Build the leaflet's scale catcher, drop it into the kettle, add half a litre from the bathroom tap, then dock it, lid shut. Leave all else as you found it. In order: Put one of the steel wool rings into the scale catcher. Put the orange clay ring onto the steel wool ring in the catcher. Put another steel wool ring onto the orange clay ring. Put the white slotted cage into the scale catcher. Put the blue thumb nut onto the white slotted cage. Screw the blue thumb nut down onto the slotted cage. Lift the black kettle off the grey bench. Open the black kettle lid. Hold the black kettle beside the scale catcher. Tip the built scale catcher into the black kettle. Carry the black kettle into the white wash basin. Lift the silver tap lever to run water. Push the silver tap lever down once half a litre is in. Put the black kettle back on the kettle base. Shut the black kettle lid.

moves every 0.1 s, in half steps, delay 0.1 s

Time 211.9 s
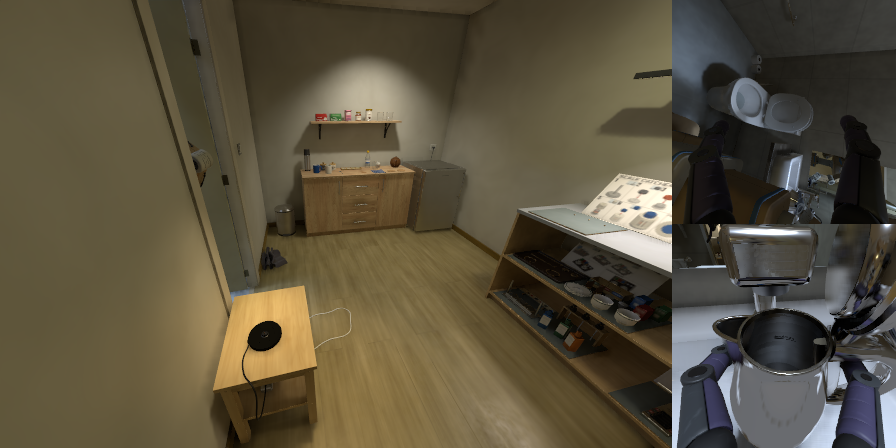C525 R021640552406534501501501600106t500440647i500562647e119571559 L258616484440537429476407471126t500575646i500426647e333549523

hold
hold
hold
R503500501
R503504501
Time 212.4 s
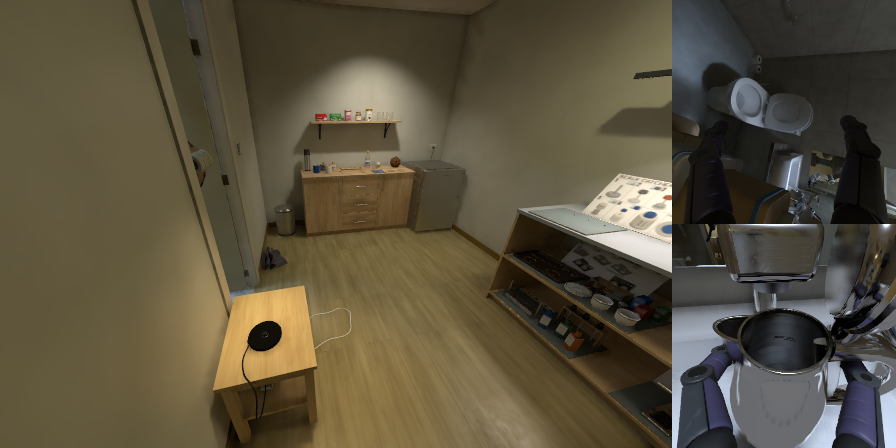C525 R021640552406534501501501600106t500440647i500562647e119571558 L258616484440537429476407471126t500575646i500426647e333549523

R503506501
R500508500
hold
hold
hold
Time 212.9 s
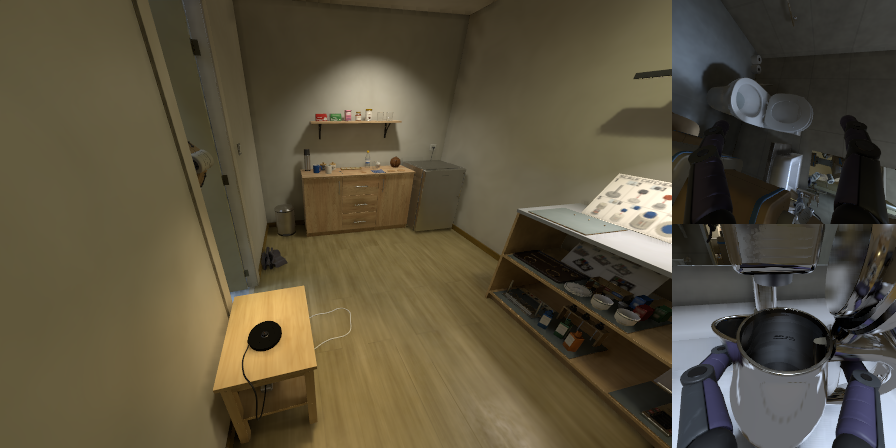C525 R022640552406533501501500600106t500439647i500562647e119572557 L259617484440537429476407471126t500575646i500426647e333549523

R498504501500500500500t500517501i500478503
R501498502t500500501i500500501
R503498501t500498500i500502501
R507498500500500500500t500497500i500503501
R533498501499500503500t500491500i500506501
R563498499501500506500t500491500i500507500
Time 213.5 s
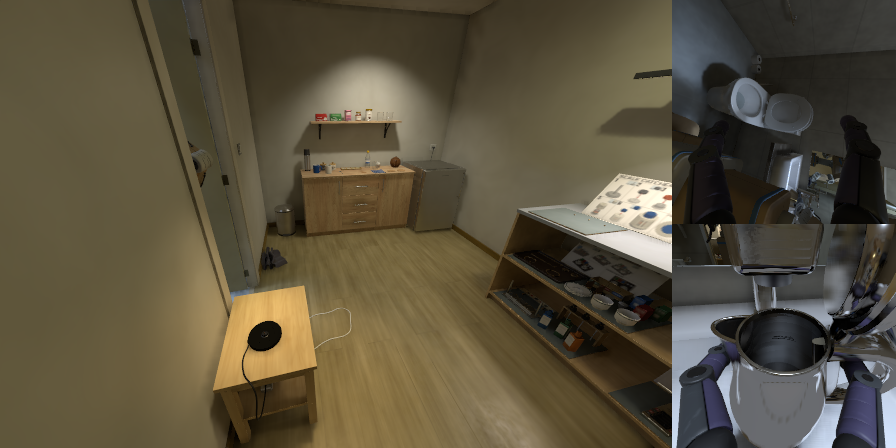C525 R023640552406533502502500600117t500434647i500568648e121572558 L258617484440537429476407471126t500575646i500426647e333549523

R581494498501500509500t500492499
R579484492501500509500t500497499i500502499
R555454476500498512500
R530422461499498514500
R509402450499500514500e525480534
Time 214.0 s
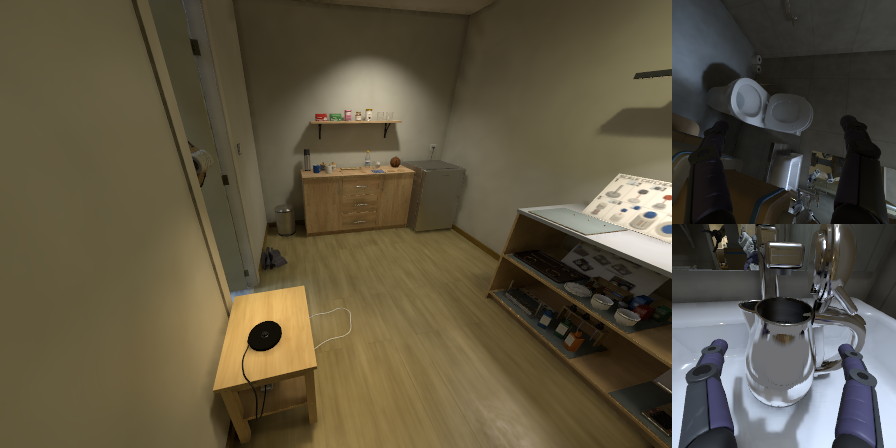C525 R039634549403526501501500600126t500425646i500574647e136571563 L259617484440537429476407471126t500575646i500426647e333549523

R499396449499500514500t500501500
R490400448499500514500
R476408449501500513500
R450434456501498509500
R424466467
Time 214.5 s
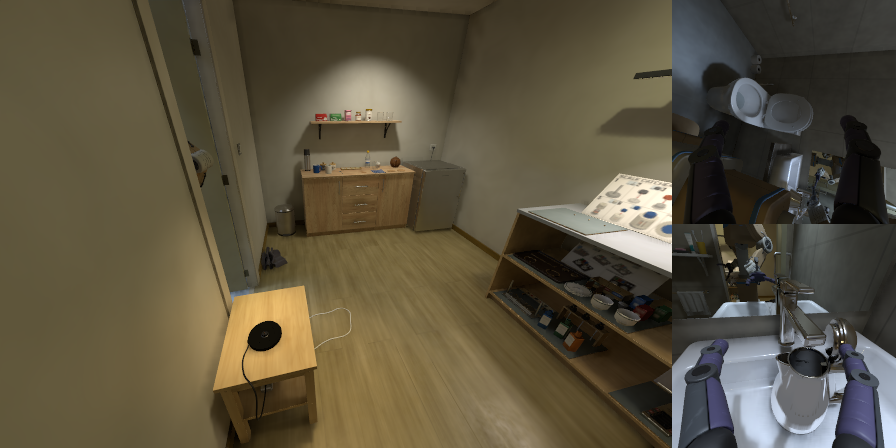C525 R037609536401515502502500600126t500426646i500574647e135568566 L259617484440537429476407471126t500575646i500426647e333549523

R408488476499500503500
R410496479
R442498489
R476498496
hold
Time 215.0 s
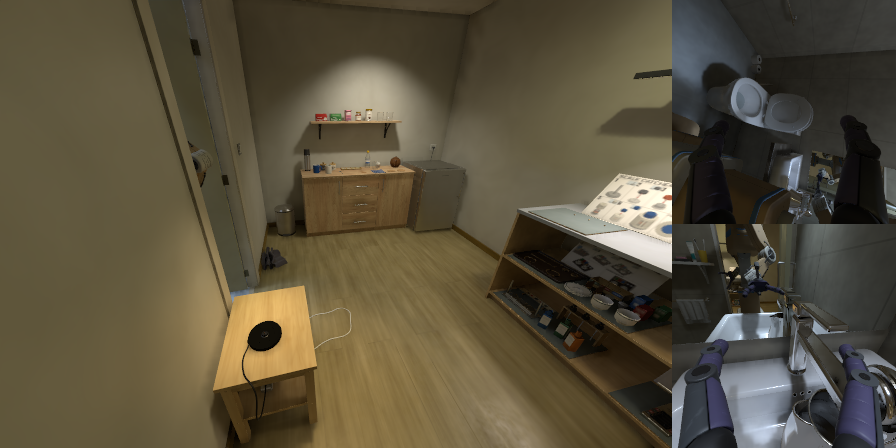C525 R018607531401513502502500600126t500426646i500574647e124571561 L258617484440537429476407471126t500575646i500426647e333549523

hold
hold
R480502494e478498495
R459504487
R452502487
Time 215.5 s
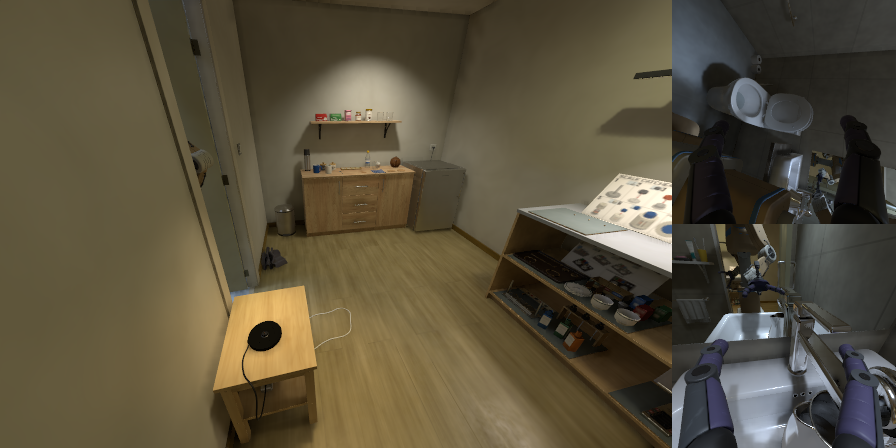C525 R016607530401513501501500600126t500426646i500574647e120571559 L259617484440537429476407471126t500575646i500426647e333549523

R463496490
R478476495
R492458498
R496448500
R491446501
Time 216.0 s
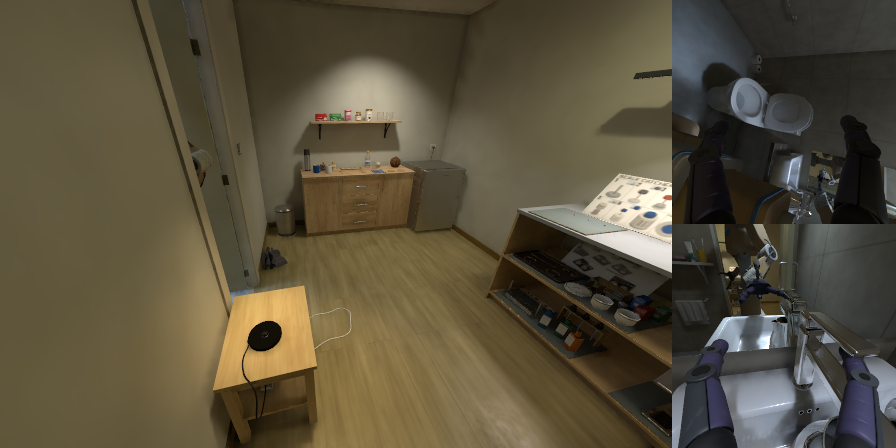C525 R010603528401514501502500600126t500426646i500574647e116569560 L258617484440537429476407471126t500575646i500426647e333549523

R487452498
R486462497
R492474498
R501482502
R530480507e514490524
